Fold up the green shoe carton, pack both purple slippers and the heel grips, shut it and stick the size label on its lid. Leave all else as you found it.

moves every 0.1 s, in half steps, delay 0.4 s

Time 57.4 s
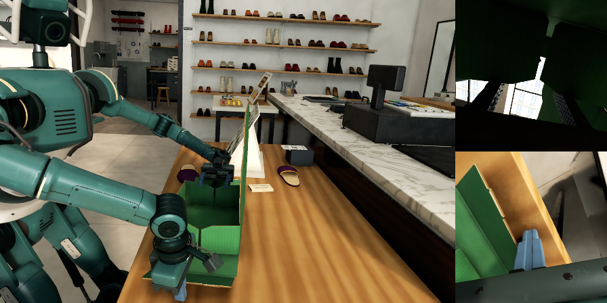C516 R486620403508595531478532408000e413540370 L496600508489507401599501489071e441573599

R509478553520500496500
R507506546
R505524539
R507502541499496501500e521490513 Le500506497
R508472545493492502500
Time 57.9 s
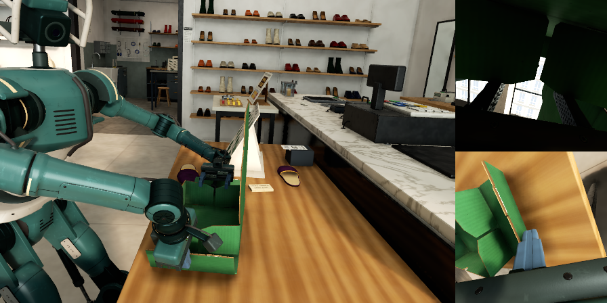C516 R487607415513584553481555418000e410541368 L496600508489507401599501489072e441573599

R508456551487492502500
R509458553487492502500
R510462560489490503500
R511468566490490502500
R512478570494492500500
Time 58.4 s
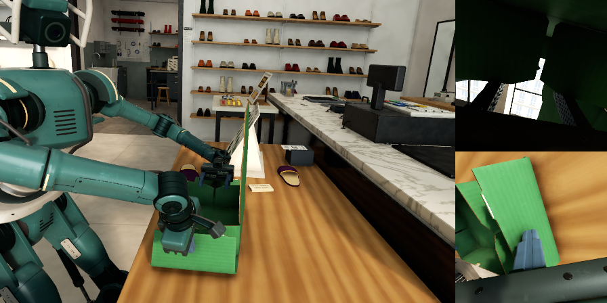C516 R488604427511584553483554417000e416537371 L496600508489507401599501489072e441574599

R511488566500492500500e533482532
R509496541e521488521
R506500514500498500500e509500508
hold
hold
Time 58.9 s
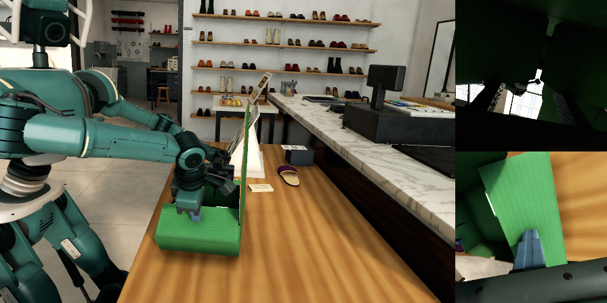C516 R490595444505588546490547412000e426531380 L496600508489507401599501489072e441574599

hold
R504506501497500500511
R504508501494500500523
R504506504493500502500
R504506504493502502522
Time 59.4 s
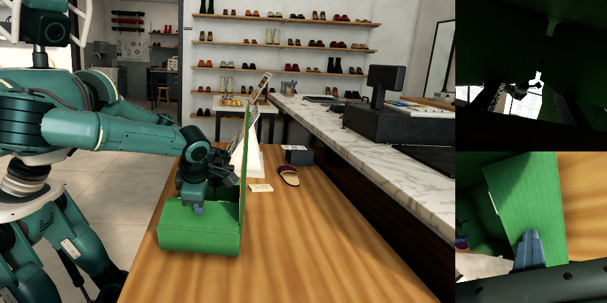C516 R490594447505588547492547412000e427530381 L496600508489507401599501489071e441574599

R504506504493500502500
R503506503493500502515
R503506503494500500500
R503506503494500500516
R503510503
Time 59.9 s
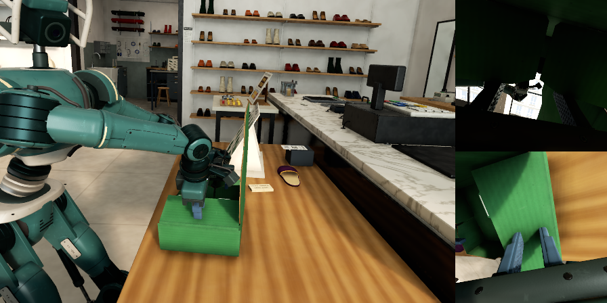C516 R491595448504591542491542410034e428529383 L496600508489507401599501489071e441574599

R501512501501500501519
R501514499504500501500
R503514497504500498518
R504514498504500498500
R503514500506500500500
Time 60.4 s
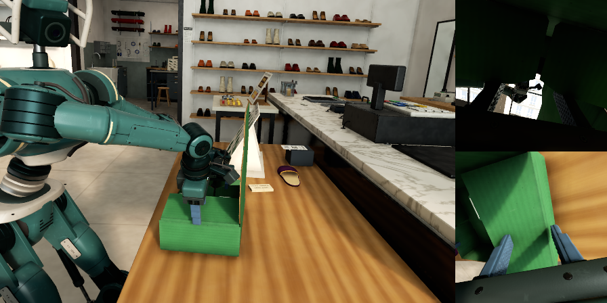C516 R491596449504592538491538408063e429529384 L496600508489507401599501489071e441574599

R503514503513500501497
R503512508520500499493
R505512510523500499500
R503512511523500499495
R503510511520500499500
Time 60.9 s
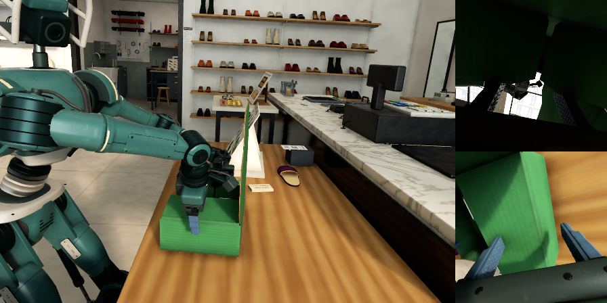C516 R491599448505590543491544410084e428532382 L496600508489507401599501489071e441574599

R503508511517500499494
R503508511514500499500
R502510510513500501493
R503516508501500501500
R504522514489500501495e519486515
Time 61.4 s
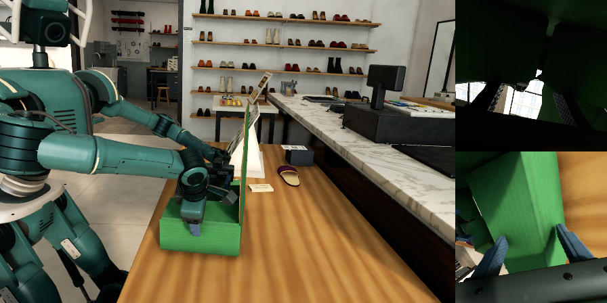C516 R491601451506579561492561421070e425541378 L496600508489507401599501489071e441574599

R504528514479498503500
R502530515476498503496
R502530513476500503500
R502528513476500503490
R500532508470500503500
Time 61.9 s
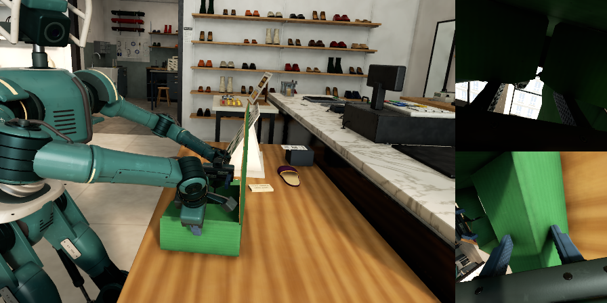C516 R491603451507579560492561421058e427539380 L496600508489507401599501489071e441574599

R500534508468500503490
R500538503466500505490
R502536504470500503490
R506532503476500494500e520482534
R512526505482502484494e514476529
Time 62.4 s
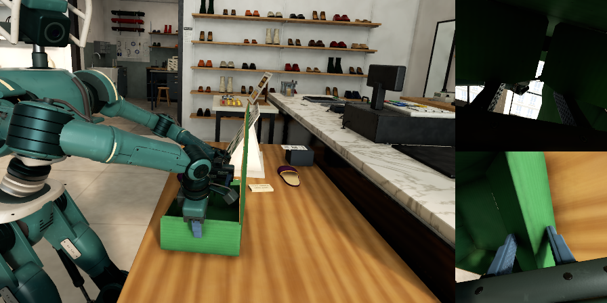C516 R491608450504593535491536407042e434532388 L496600508490507401599501490072e441574599

R516524501485502478500e508480521
R520526502485502478493e506496514
R521526500485502478500e508510509
R521524500487502478490e509516508
R515520498492502485486e504514501
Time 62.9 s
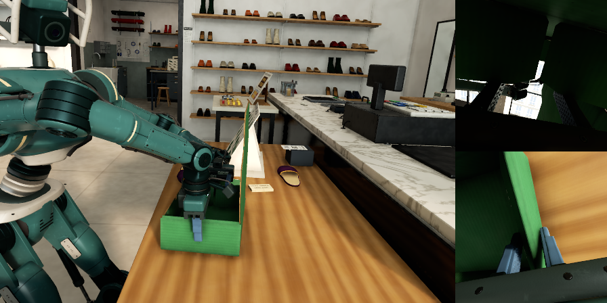C516 R492612449510599510491511401027e438525397 L496600508490507401599501490072e441574599

R510520498e503512500
R508518500e503506503
R510518498500502497495e503506503
R510520498499502499500
R508520500
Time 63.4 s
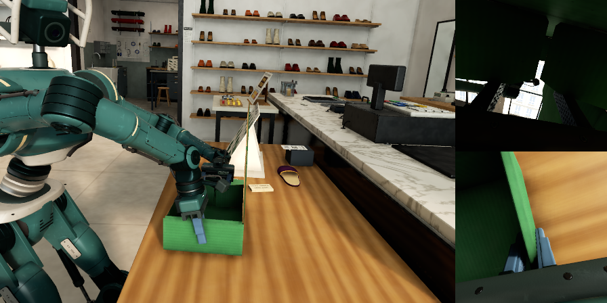C516 R494614447525597497491500400012e439526397 L496600508491507401600501491072e441574599

hold
R508522500
hold
hold
hold
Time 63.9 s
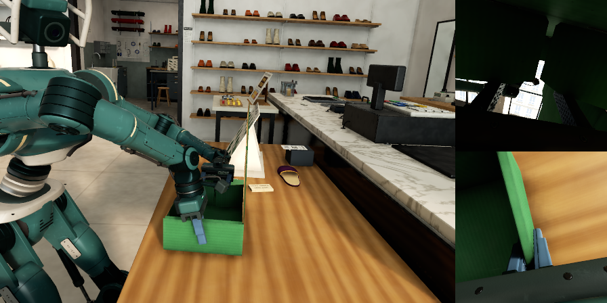C516 R494615447525597498491500400009e439526397 L496600508491507401600501491072e441574599

hold
hold
R508536500
R508550500
R507566501e510546504
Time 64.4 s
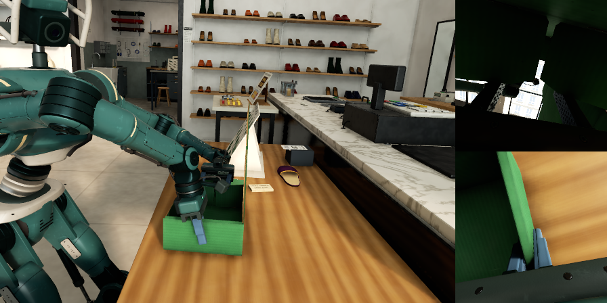C516 R494615447525597498491500400009e439526397 L496600508491507401600501491072e441574599

R506572500e508556500
R503564500502504504508
R501554501
hold
hold
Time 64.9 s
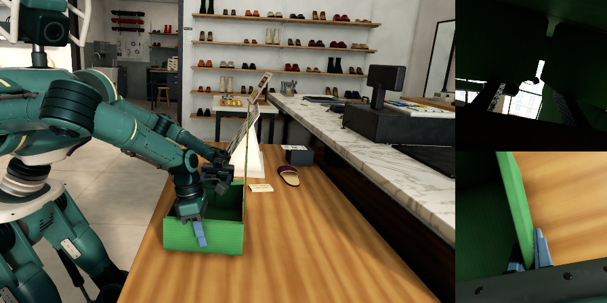C516 R495618447528596497492499400009e439530396 L496600508491507401600501491072e441574599

hold
hold
hold
R503546500500500500504
hold
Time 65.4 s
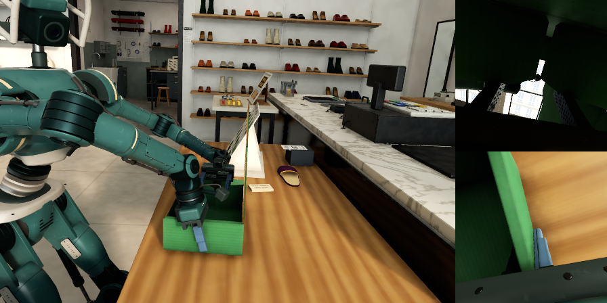C516 R495619447526597498490500400010e439532396 L496600508491507401600501491072e441574599

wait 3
R504546501500502500509
R504548501
R504548501
R504550501
hold
R504552501
hold
R504552501499500499509
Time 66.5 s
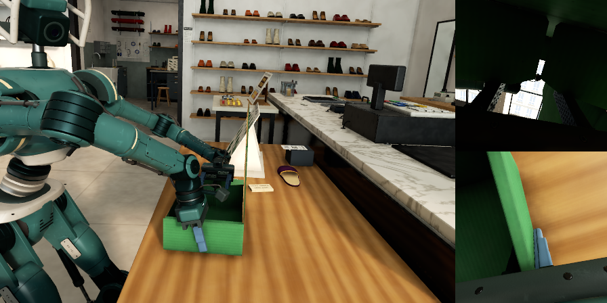C516 R495620447525597498490500400010e439532396 L496600508491507401600501491072e441574599

hold
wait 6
R506538500499502499510
R506526500
R506514500
R507502498
